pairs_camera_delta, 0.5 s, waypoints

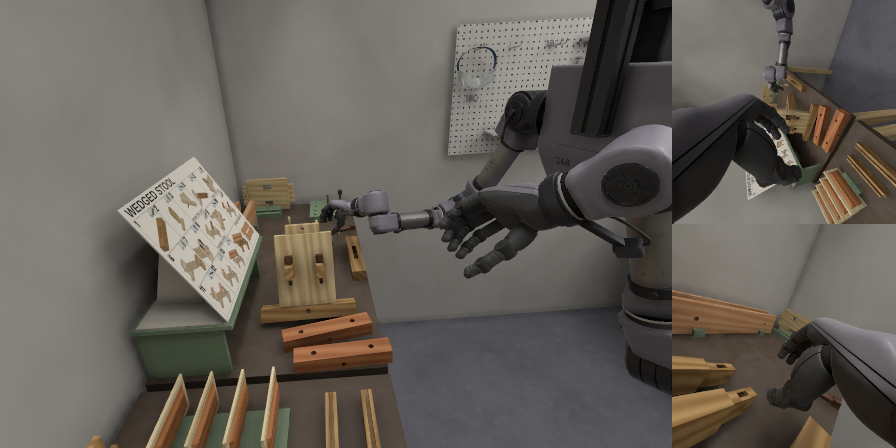R -26 5 1234, -43 72 54, -51 -69 52, 47, tips 15 16 124, 23 78 126, 5 77 126, -14 77 122, -35 78 109. L 191 50 521, -67 67 32, -6 38 -92, 50, tips 15 -14 124, 23 -79 125, 5 -79 125, -14 -79 121, -35 -80 109. Base. Camera 1416, -5 -91 -40

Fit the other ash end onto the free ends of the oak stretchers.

R: position x=+1 y=+1 z=+0 rotation rx=+0.0 ry=+0.0 rz=-0.1 grip=-1 thumb thumb_x=+0 thumb_y=+0 thumb_z=+0 index index_x=+0 index_y=+0 index_z=+0 middle middle_x=+0 middle_y=+0 middle_z=+0 ring ring_x=+0 ring_y=+0 ring_z=+0 little little_x=+0 little_y=+0 little_z=+0 | L: position x=+0 y=+0 z=+0 rotation rx=+0.3 ry=+0.1 rz=+0.4 grip=-1 thumb thumb_x=+0 thumb_y=-1 thumb_z=+0 index index_x=+0 index_y=+0 index_z=+0 middle middle_x=+0 middle_y=+1 middle_z=+0 ring ring_x=+0 ring_y=+1 ring_z=+0 little little_x=+0 little_y=+0 little_z=+0 | base forward=+43 left=-145 turn_left=-3.4
